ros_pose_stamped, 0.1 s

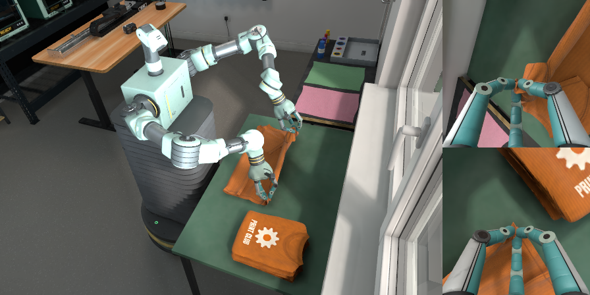R 594 -218 56, 33 -26 -91, -88 -42 -20, 2, tips 0 -11 145, 6 4 144, -7 5 144. L 614 121 134, 49 -2 -87, -46 -85 -25, 4, tips 0 11 144, 8 -5 144, -8 -5 144. Base. Camera 842 -1000 1094, -35 64 -68, 91 40 -9
right_pose: {position: {x: 0.5940, y: -0.2181, z: 0.0560}, orientation: {x: 0.815, y: -0.537, z: 0.217, w: 0.019}}
right_gripper: {position: 0.0015}
right_thumb: {thumb_x: 0.0000, thumb_y: -0.0108, thumb_z: 0.1452}
right_index: {index_x: 0.0057, index_y: 0.0043, index_z: 0.1438}
right_middle: {middle_x: -0.0065, middle_y: 0.0051, middle_z: 0.1439}
left_pose: {position: {x: 0.6139, y: 0.1206, z: 0.1337}, orientation: {x: -0.930, y: 0.265, z: -0.248, w: 0.062}}
left_gripper: {position: 0.0041}
left_thumb: {thumb_x: 0.0000, thumb_y: 0.0111, thumb_z: 0.1439}
left_index: {index_x: 0.0081, index_y: -0.0047, index_z: 0.1439}
left_middle: {middle_x: -0.0083, middle_y: -0.0048, middle_z: 0.1435}
base: {forward: 0.0000, left: 0.0000, turn_left: 0.000}

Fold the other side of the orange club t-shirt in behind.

right_pose: {position: {x: 0.5878, y: -0.2184, z: 0.0571}, orientation: {x: 0.811, y: -0.536, z: 0.234, w: 0.004}}
right_gripper: {position: 0.0000}
right_thumb: {thumb_x: 0.0000, thumb_y: -0.0051, thumb_z: 0.1425}
right_index: {index_x: 0.0010, index_y: 0.0003, index_z: 0.1408}
right_middle: {middle_x: -0.0013, middle_y: 0.0003, middle_z: 0.1406}
left_pose: {position: {x: 0.5896, y: 0.1216, z: 0.1360}, orientation: {x: -0.929, y: 0.265, z: -0.251, w: 0.063}}
left_gripper: {position: 0.0000}
left_thumb: {thumb_x: 0.0000, thumb_y: -0.0022, thumb_z: 0.1363}
left_index: {index_x: -0.0099, index_y: 0.0055, index_z: 0.1312}
left_middle: {middle_x: 0.0092, middle_y: 0.0057, middle_z: 0.1309}
